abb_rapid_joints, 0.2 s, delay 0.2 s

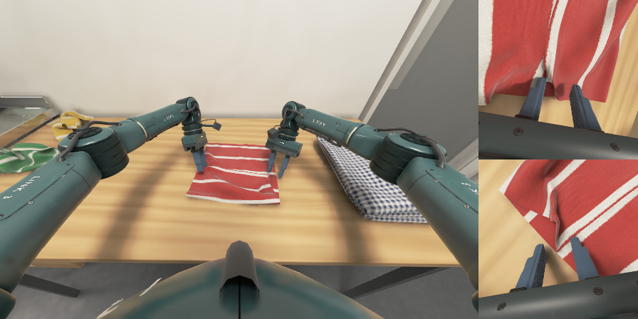R joints 79 19 -86 50 -73 98 -112, 517 -129 842, -43 23 -87, 58 81 -8, 35. L joints 80 12 -88 35 -75 103 -69, 538 136 846, -45 -18 -87, -89 10 44, 34. Torso joints 345. Base. Head 0 43. Camera 111 0 1278, 73 0 -68, 0 -100 0
T_ROB_R: MoveAbsJ [78.6,19.3,-86.4,50.0,-72.9,98.4,-111.8], vmax, fine, tool0;
T_ROB_R: g_MoveTo 34.8;
T_ROB_L: MoveAbsJ [80.3,11.9,-88.1,35.2,-74.8,103.0,-69.0], vmax, fine, tool0;
T_ROB_L: g_MoveTo 34.1;
Set_torso [344.9];
Set_base [0.0,0.0,0.0];
Set_head [0.1,43.1];

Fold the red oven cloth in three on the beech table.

T_ROB_R: MoveAbsJ [78.7,18.8,-86.4,48.4,-73.0,98.8,-112.8], vmax, fine, tool0;
T_ROB_L: MoveAbsJ [80.1,10.4,-88.4,31.7,-75.2,103.1,-70.8], vmax, fine, tool0;
T_ROB_L: g_MoveTo 35.0;
Set_base [0.1,0.0,0.0];
